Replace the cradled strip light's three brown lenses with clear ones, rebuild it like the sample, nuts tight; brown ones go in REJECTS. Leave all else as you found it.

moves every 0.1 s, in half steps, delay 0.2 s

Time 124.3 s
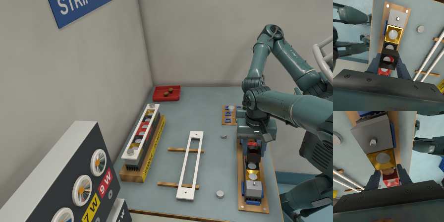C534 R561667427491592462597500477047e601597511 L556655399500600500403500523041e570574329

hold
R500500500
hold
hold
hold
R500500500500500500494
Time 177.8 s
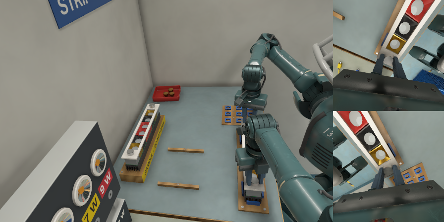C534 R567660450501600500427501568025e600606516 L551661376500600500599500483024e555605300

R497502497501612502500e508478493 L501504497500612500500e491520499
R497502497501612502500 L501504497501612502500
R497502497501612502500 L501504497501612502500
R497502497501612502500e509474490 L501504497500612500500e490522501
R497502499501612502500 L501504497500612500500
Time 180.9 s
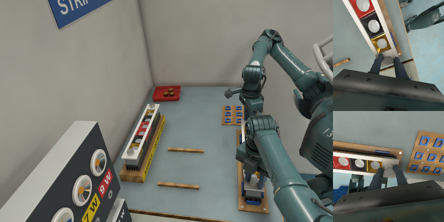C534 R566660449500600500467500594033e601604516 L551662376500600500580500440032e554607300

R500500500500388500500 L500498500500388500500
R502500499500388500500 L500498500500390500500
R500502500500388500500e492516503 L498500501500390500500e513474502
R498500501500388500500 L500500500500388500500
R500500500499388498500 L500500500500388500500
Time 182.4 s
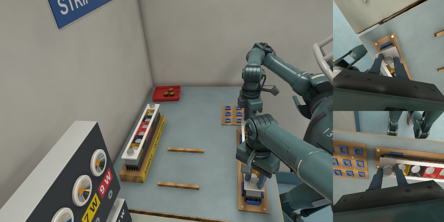C534 R566660449500600500531500405033e594618518 L550662376500600500421500562032e568585305

R500500500
L500500500
R500500500500500500481 L500502500499500498481
hold
L500500500
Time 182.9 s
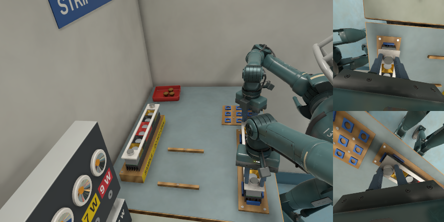C534 R566660449500600500557500418033e594619518 L550662376500600500407500536032e569583306

hold
hold
hold
R499500498500524500500 L500500500501526502500
R499500498500568500500e504488499 L500500500501570502500
R499500498500602500500 L500500500501600502500
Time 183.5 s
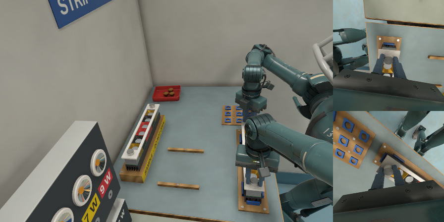C534 R566660450500600500556500417024e594619518 L550662376500600499408500538024e569584305

R499500498500612500500e508480497 L500500500501610502500
R499500498500614500500 L500500500501612502500
R499500498500614500500 L502500499500612500500e482528489
R501500496500614500500 L502502499500612500500
R501500496500612500500e507478496 L501502497501612502500
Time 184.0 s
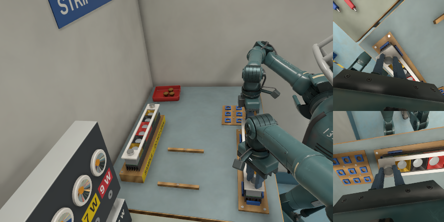C534 R566660450500600500467500406024e596614518 L550662376500600499476501597024e563593302

R501500496500612500500 L501502497500612500500
R499500496500614500500 L501502497500612500500e487524494
R499500496500614500500 L501502497500612500500
R499500496500614500500e507480496 L501502497500612500500
R498500494500614500500 L501502497500612500500
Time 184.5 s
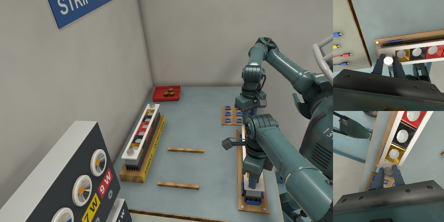C534 R566660450500600500402500481024e598610517 L550662376500600500572500570024e558600301

R498500494501614502500 L501502496500612500500e490522495
R498502494501612502500e508478493 L501502496500612500500
R498502494501612502500 L501502496500612500500
R498502494501614502500 L501502496500612500500
R498502494501614502500e510476492 L501502496498612501500e487518500
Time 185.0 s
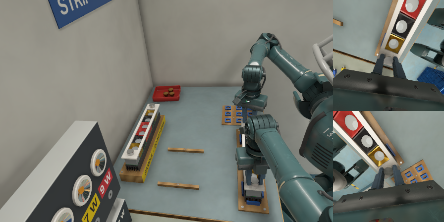C534 R566660450500600500433500575024e600605516 L551662377500600500596500473024e555606300

R498502494501614502500 L501502496501612502500
R499502496501614502500 L501504496500612500500
R499502496501614502500e509474489 L501504496500612500500e492520503
R499502496500614500500 L501504497498612501500
R499502496500614500500 L501504497498612501500
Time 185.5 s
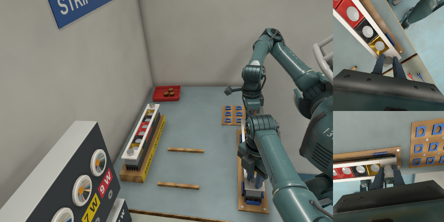C534 R566660450500600500521500598024e603601515 L551662377500600501536500407024e552612300

R499502496500614500500e509470484 L501504497500612500500e495520504
R499502496502614499500 L501504497500612500500
R499502496502614499500 L501504497500614500500
R499502496502590499500 L501504497498588501500
R499502496500546500500 L501504497498544501500
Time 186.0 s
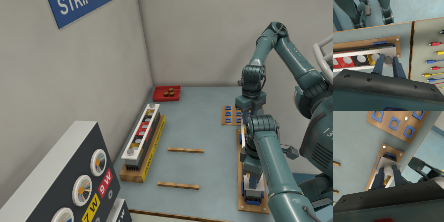C534 R566660449500600500598500521024e606593511 L551662376500600501430500429024e549618301

hold
hold
R499502498500500500510 L502504499500500500510
R499502498500500500509 L502504499499500498509
hold
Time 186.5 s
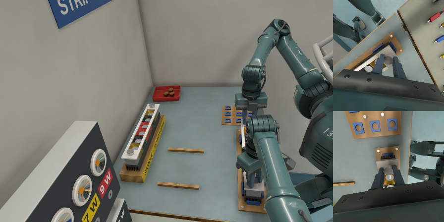C534 R566660449500600500600500491024e607592511 L551662376500600501412500453024e549620301

L500502500498498501500
R502502499500492500500 L500502500498490501500
R502502499500454500500 L499502498500454500500e507486496
R500502500500412500500e492516507 L500502500500412500500
R498502501500392500500 L500502500500392500500
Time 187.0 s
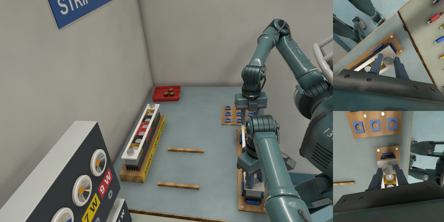C534 R566660449500600500600500497034e606593511 L551662376500600500415500447033e549618301

R498502501500388500500 L500502500500388500500
R499502503500388500500 L498502501500388500500e509478497
R501502502500388500500 L498502501500388500500
R500502500500388500500 L498502501500386500500
R500502500500388500500e489518506 L500500500500386500500e511478496
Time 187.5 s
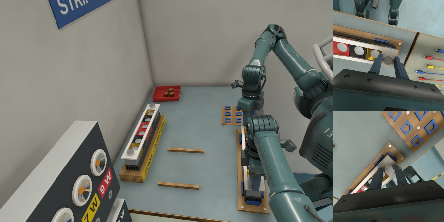C534 R566660449500600500556501583033e603599514 L551662376500600500498500400033e552613300

R500502500500388500500 L500502500500388500500
R500502500500388500500 L500500500500388500500
R500502500500388500500e491520505 L500500500502388499500e515476499
R500502500500388500500 L498500501500388500500
R500502500500388500500 L498502501500388500500
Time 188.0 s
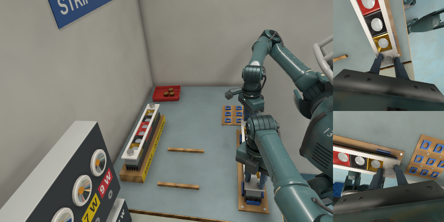C534 R566660449500600500457500590034e600605516 L551662376500600500585500448033e554607300

R499502503500388500500e491516503 L500500500500388500500e513476500
R501502502500388500500 L500500500500388500500
R500502500500388500500 L500500500500388500500
R500502500502388499500e490516501 L498500501502388499500e516474503
R500502500500388500500 L500500500500388500500
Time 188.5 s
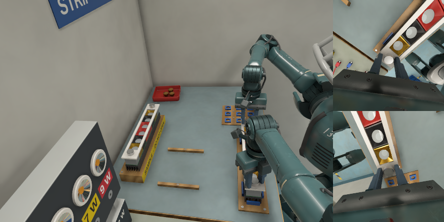C534 R566660449500600500402500519033e599609517 L551662376500600500593500538033e557602300

R500502500499388498500 L502500499500388500500
R500502500499388498500e492514501 L501500502500388500500e517474507
R500502500500388500500 L498500501500388500500
R502502499500388500500 L500500500500388500500
R500502500500388500500e492514501 L500500500502388499500e522468509
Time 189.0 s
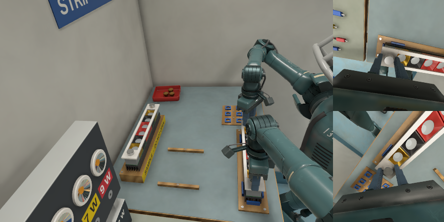C534 R566660449500600500442500419033e596614518 L550662376500600500503500600033e562593302

R500502500502386499500 L500500500502390499500
R500502500502388499500 L501500502501390497500
R500502500501396497500e492514501 L500500500499396498500
R501502502499434498500 L500500500500434500500
R503502501500474500500 L500498500500476500500
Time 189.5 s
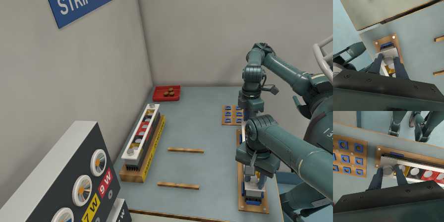C534 R566660449500600500540500408033e594618518 L550662376500600500416500554033e568585305

L500500500
R500502500500500500481 L500500500500500500481
hold
hold
hold
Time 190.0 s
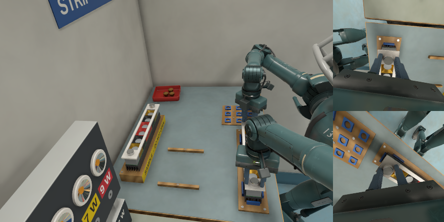C534 R566660449500600500558500419026e594619518 L550662376500600500407500536029e568585305

R502502499502510499500 L500500500500508500500
R502502499502548499500 L500500500500546500500
R502502499500588500500e506486500 L500500500500588500500e482522491
R502502499500610500500 L500500500501608502500
R501502497500614500500 L500500500501612502500
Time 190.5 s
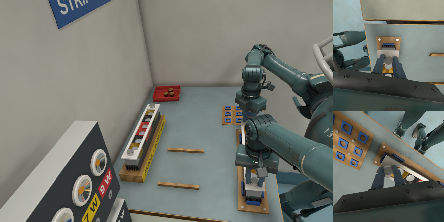C534 R566660449500600500538500408025e594618518 L550662376500600500418500557024e566587304

R501502497500614500500e508480497 L500500500501612502500
R501502497500616500500 L500500500501612502500
R501502496500616500500 L502500499501612502500e485524494
R501502496500614500500 L502500499500612500500
R501502496500614500500e506478494 L502500499500612500500
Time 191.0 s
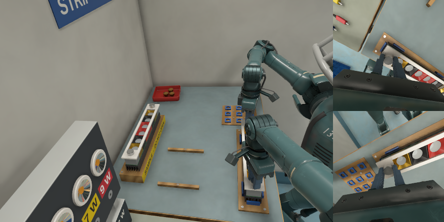C534 R566660450500600500440500420025e597613518 L550662376500600500508500600024e561595302

R500502494500616500500 L501500497500612500500
R500502494500616500500 L501500497500612500500e488524496
R500502494500616500500 L501500497500612500500
R498502494498614501500e508478493 L501500497501612502500
R498502494498614501500 L501502497500612500500
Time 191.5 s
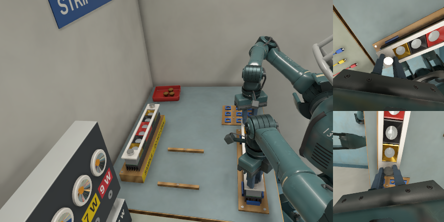C534 R566660450500600500401500511025e599609517 L551662377500600500590500544024e557602301

R498502494498616501500 L501502497500612500500e491518499
R498502494500616500500 L501502497500612500500
R498502494501614502500e508476491 L501502497498612501500
R496502495501614502500 L499502498498612501500
R496502495501616502500 L499502498500612500500
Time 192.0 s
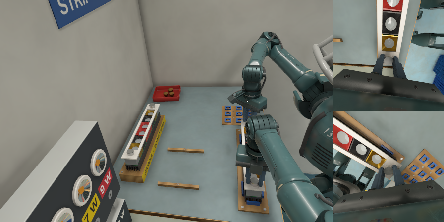C534 R567660450501600500460500591025e601604516 L551662377500600500583500445024e554608300

R496502495499616503500e509476490 L499502498500612500500e491520499
R499502496499616503500 L500502500500614500500
R499502496500616500500 L502502499500614500500
R499502496500616500500e510472486 L502502499500614500500e492518503
R499502496501616502500 L502502499500614500500
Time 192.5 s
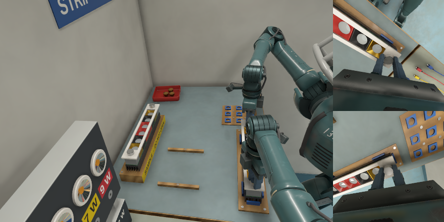C534 R566660450500600500558500582025e604598514 L551662377500600500495500400024e551615301

R499502496501618502500 L500502500500616500500
R497502499500610500500e511470483 L498502501499608498500e491518505
R496502501500570500500 L501502502499568498500
R498502501500530500500 L501502502500526500500
hold
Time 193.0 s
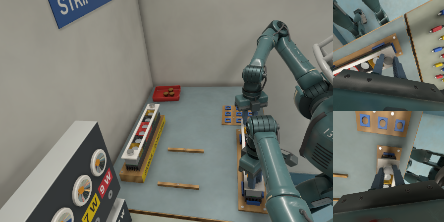C534 R566660449500600500600500498025e607591510 L551662376500600500415500448024e549619301

hold
R498502501500502500513 L501502502500502500513
hold
hold
L500502500
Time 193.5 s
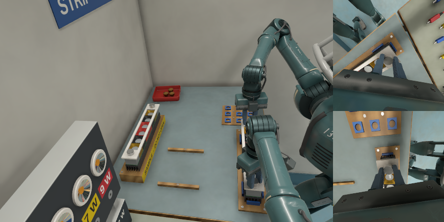C534 R566660449500600500600500492033e607591510 L551662377500600500412500453032e549619302

R498500501 L500498500
R498486501 L500484500
R500464500 L502464499
R505436502 L504438492
R509418508500500500522 L506418487500500500522
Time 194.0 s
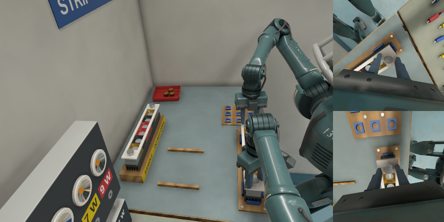C534 R566657449500600500600500491038e608590510 L551658376500600500412500453037e549617302

R512420511 L507420485e517462494
R512434511e515504507 L507434485
R510454509e505510509 L506454485
R506472506 L503474490500500500500
R503488503 L501488496
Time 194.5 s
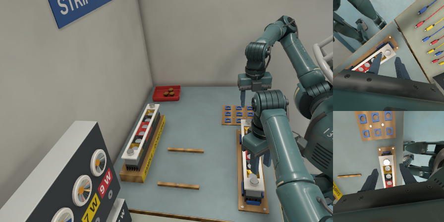C534 R569639451500600500600500491060e613589511 L552641373500600500412500453037e552610301

hold
hold
hold
hold
hold
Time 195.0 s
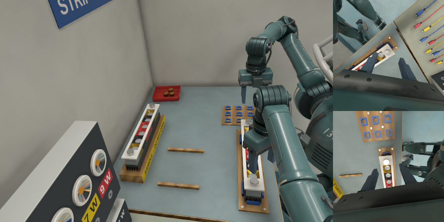C534 R570637452500600500600500491060e614590512 L553638372500600500412500453059e553609301

hold
hold
hold
hold
hold
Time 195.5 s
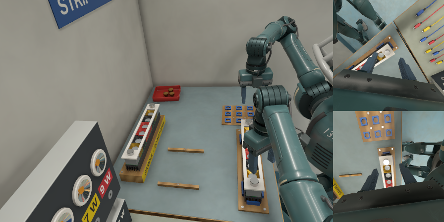C534 R570637452500600500600500491060e614590512 L553638372500600500412500453059e553609301

done
